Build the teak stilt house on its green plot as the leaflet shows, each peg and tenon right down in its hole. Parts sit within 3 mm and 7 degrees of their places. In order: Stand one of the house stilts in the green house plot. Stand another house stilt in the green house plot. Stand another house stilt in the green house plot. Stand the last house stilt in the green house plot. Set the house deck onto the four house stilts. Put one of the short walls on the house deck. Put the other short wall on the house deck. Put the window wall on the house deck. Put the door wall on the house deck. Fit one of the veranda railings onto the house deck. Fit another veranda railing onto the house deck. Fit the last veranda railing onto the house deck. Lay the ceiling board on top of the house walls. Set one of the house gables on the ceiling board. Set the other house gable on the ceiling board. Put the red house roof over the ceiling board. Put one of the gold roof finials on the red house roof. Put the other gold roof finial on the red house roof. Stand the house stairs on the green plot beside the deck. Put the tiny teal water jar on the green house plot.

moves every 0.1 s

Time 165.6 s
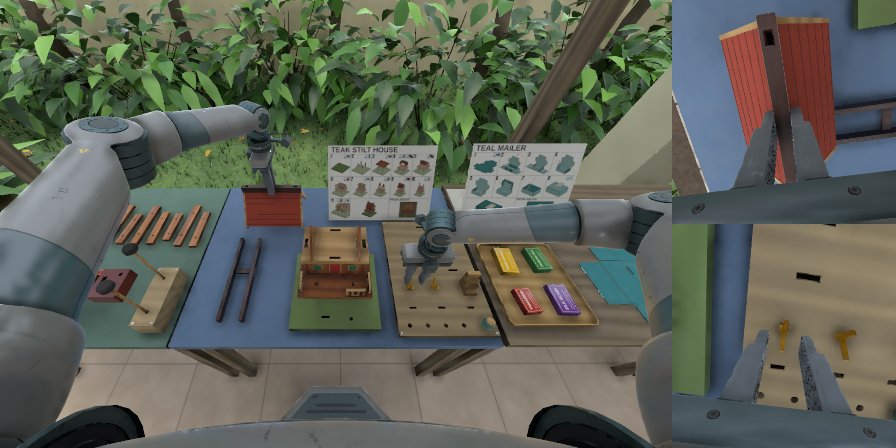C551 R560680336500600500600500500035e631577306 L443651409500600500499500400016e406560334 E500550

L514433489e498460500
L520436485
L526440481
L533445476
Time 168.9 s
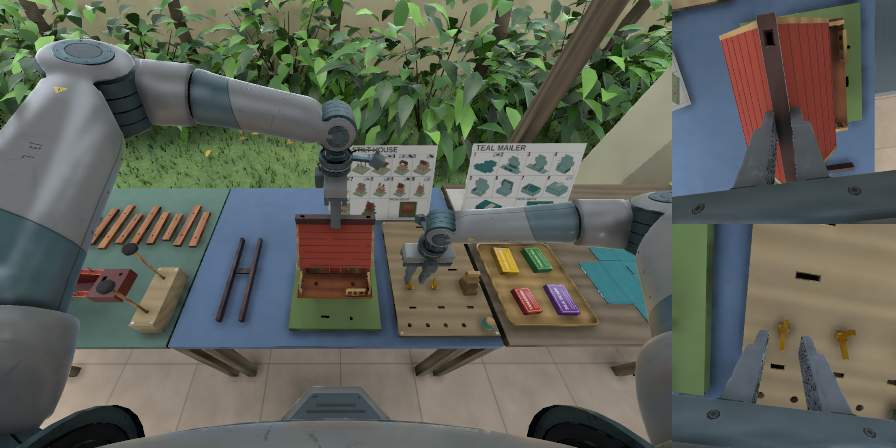C551 R560680336500600500600500500035e631577306 L499626352500600500498500400016e418538336 E500550

hold
L498503499
hold
hold
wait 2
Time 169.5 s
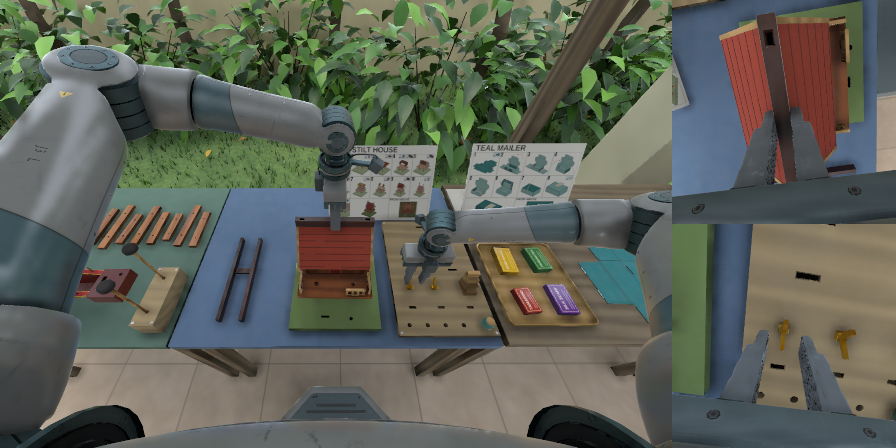C551 R560680336500600500600500500035e631577307 L498629352500600500498500400016e418539336 E500550

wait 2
R499510500 L499500498500500500520
R499520501 L499498498
R499527501 L499487498
R499526501 L498472499
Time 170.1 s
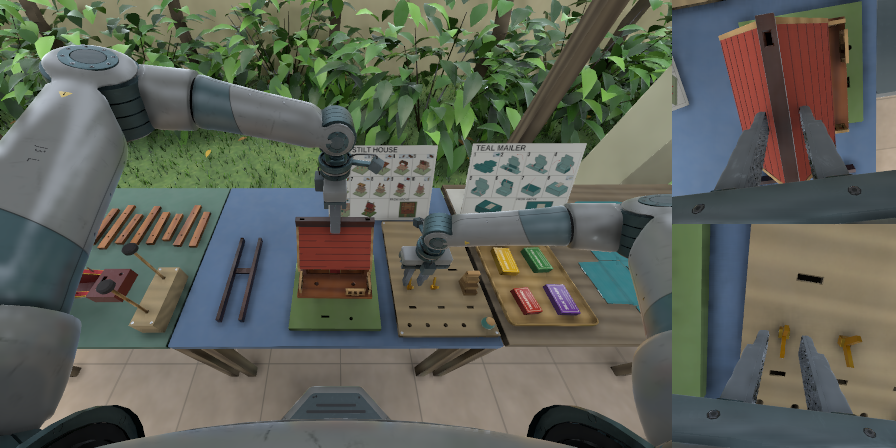C551 R560684337500600500600500500035e629580307 L498629352500600500498500400036e418538336 E500550

R499517500 L493460497e492476494
L485456495e484472491
R499501499 L470465490
R499499499501501500465 L455477486
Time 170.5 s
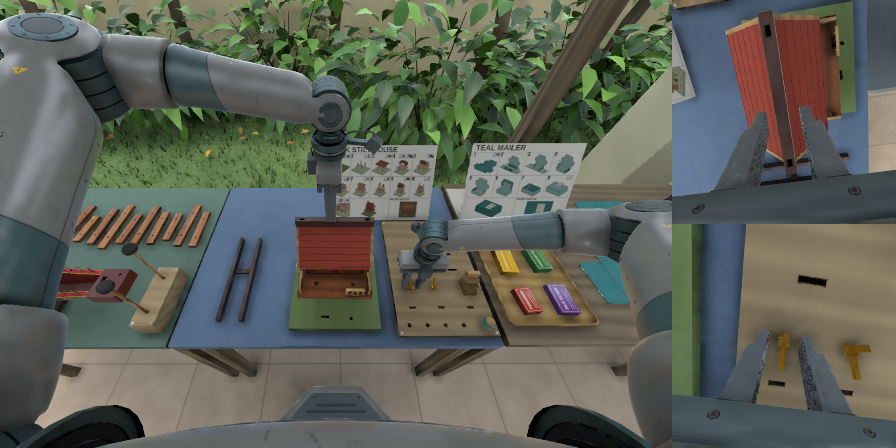C551 R560690337500600500600500500035e628582307 L494615351500600500498500400036e412530334 E500550

L443494482
L437507481500500500519
L435516480e442511477
L435520479500500500538e444513474
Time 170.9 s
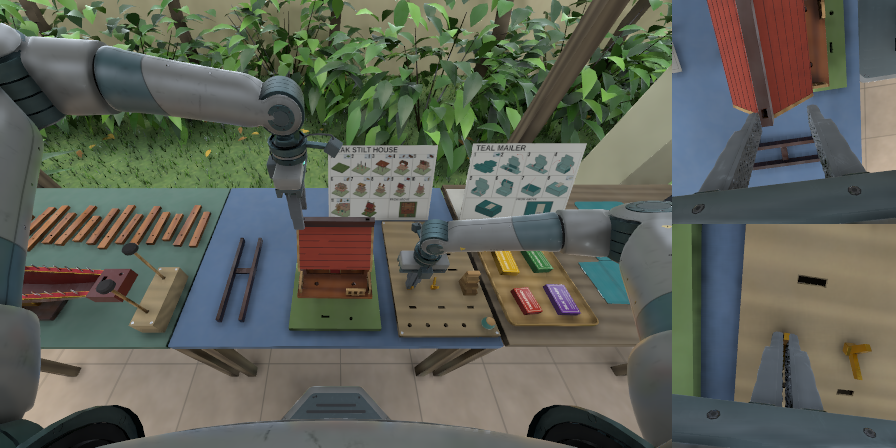C551 R560690337500600501600500499004e629582307 L475615345500600501498501400055e393530327 E500550

L436522479e445515471
L436523479500500500520e445515467
L436523480
L436523480499500501521
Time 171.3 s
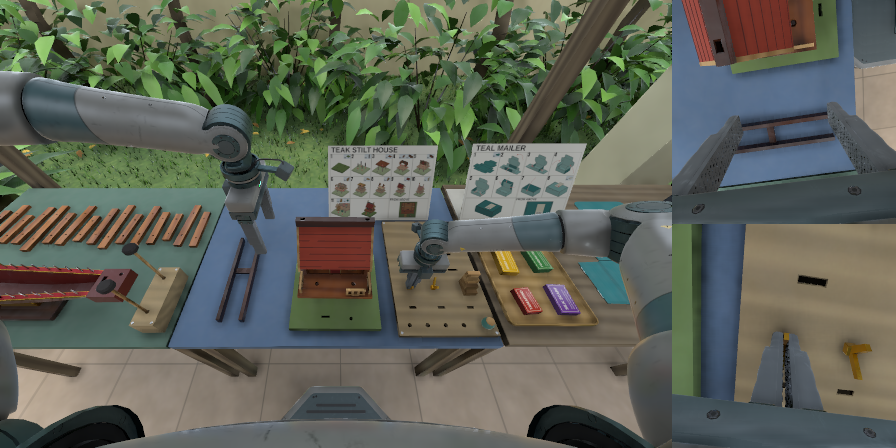C551 R560690337500600501600500499004e629582307 L453623339500600501498501400096e373535316 E500550

L437523480
L438525480500500501511
L440529481
L443535482e462522456
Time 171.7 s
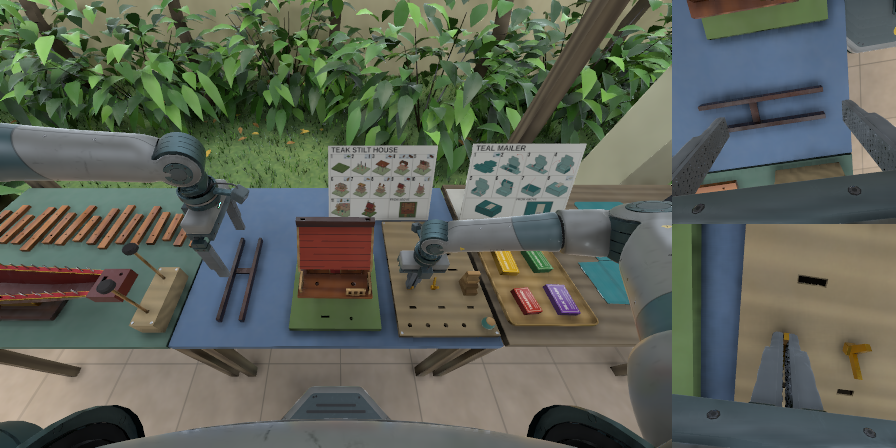C551 R560690337500600501600500499004e629582307 L434631334500600500498500400128e356542300 E500550

L451541484e472523464
L460546487e481522474
L474542491
L486533494
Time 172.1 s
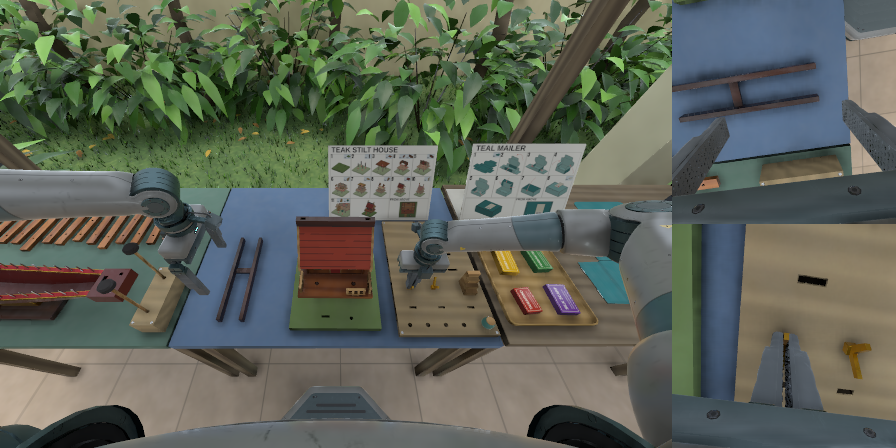C551 R560690338500600501600500499004e629583307 L417647329500600500498500400128e348550289 E500550

L495520497
L499509499500500500500
L500502499
hold
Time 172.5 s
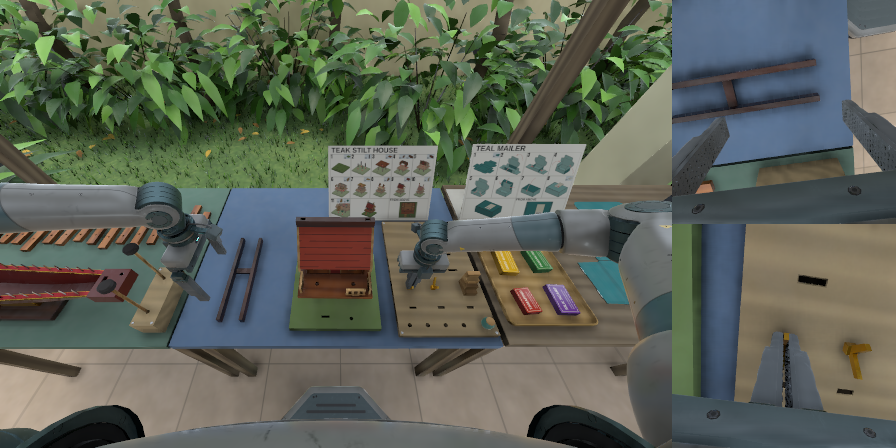C551 R560690337500600500600500499004e629583307 L416652328500600500498500400128e347553289 E500550

hold
L500499499
hold
L501499500
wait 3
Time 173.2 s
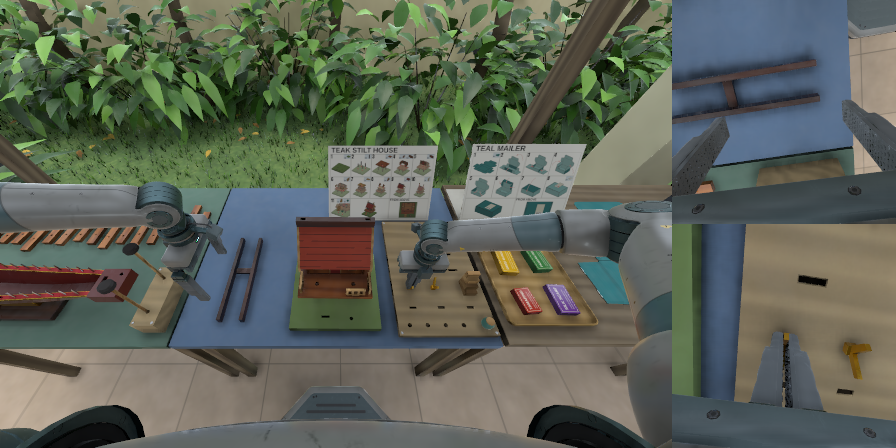C551 R560690337500600500600500499004e629583307 L416652328500600500498500400128e348553289 E500550

R500489499
R499478499
R499462499
R498451499
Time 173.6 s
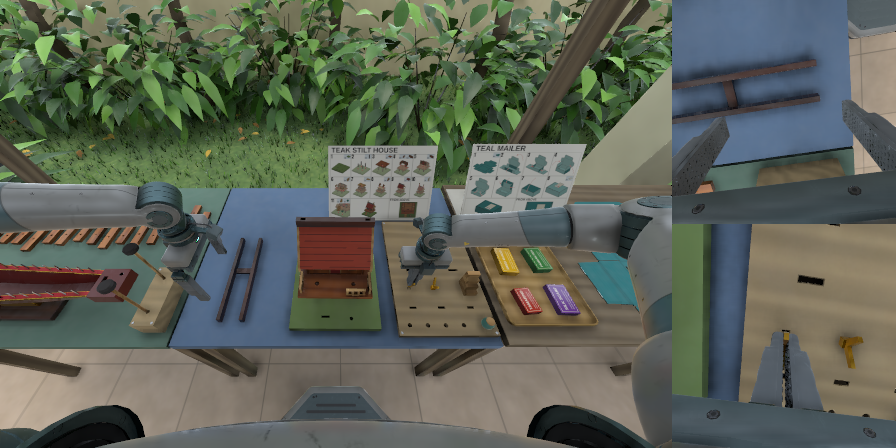C551 R560684337500600501600500499004e630580307 L416652328500600500498500400128e348553289 E500550

R495442498
R490436498e502465507
R484434497
R479435497
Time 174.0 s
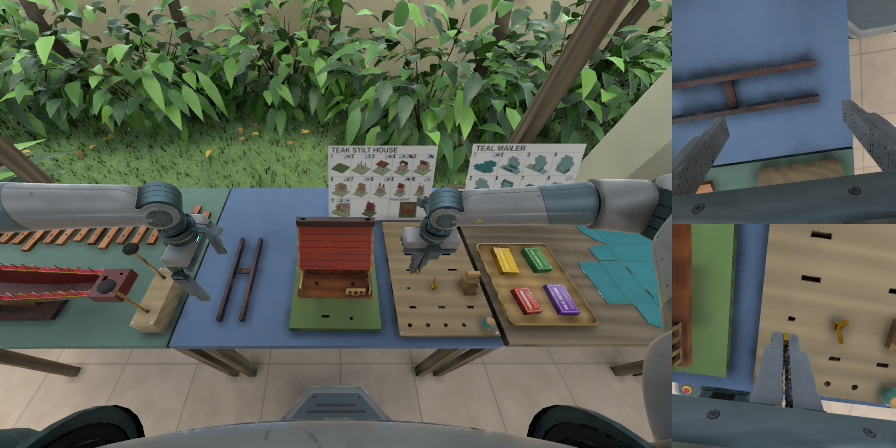C551 R556661337500600501600500499004e632568308 L416652328500600500498500400128e347553289 E500550

R471438495
R464442495
R456447495
R451453496
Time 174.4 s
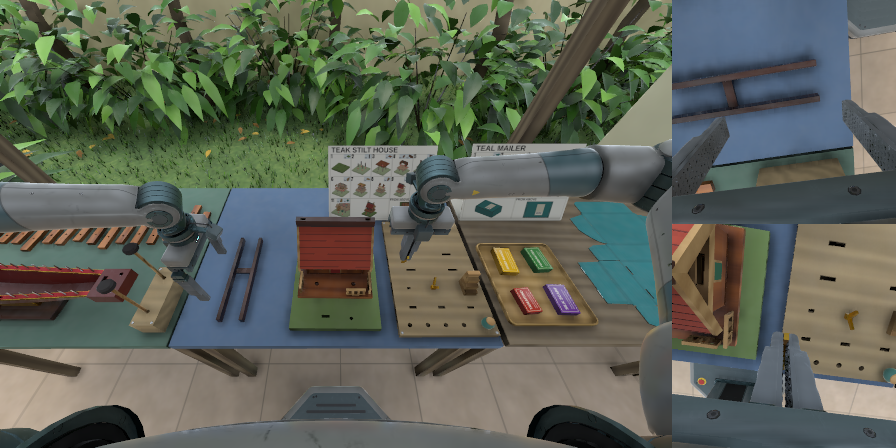C551 R544642336500600501600500499004e626559315 L416652328500600500498500400128e348553289 E500550

R446459498e454477534
R443462500
R441464503
R441465505
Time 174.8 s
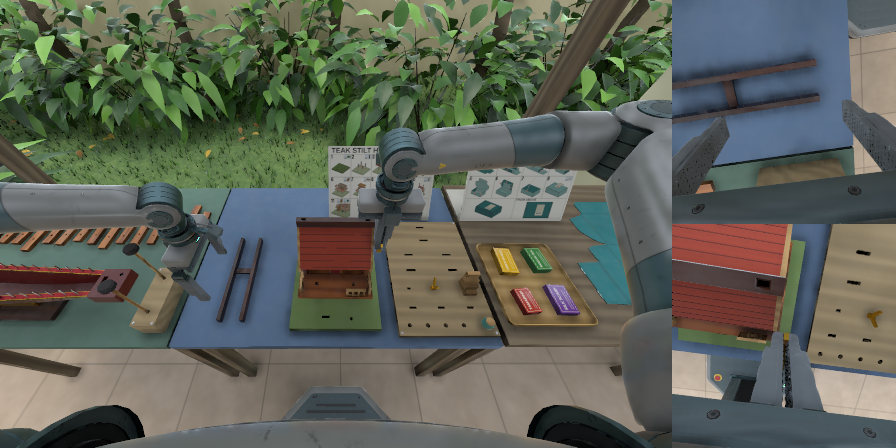C551 R527631337500600501600500499004e610552326 L416653328500600500498500400128e348553289 E500550

R441465508 L501498499
R442465511
R442466514e442480518
R443467516e444478514
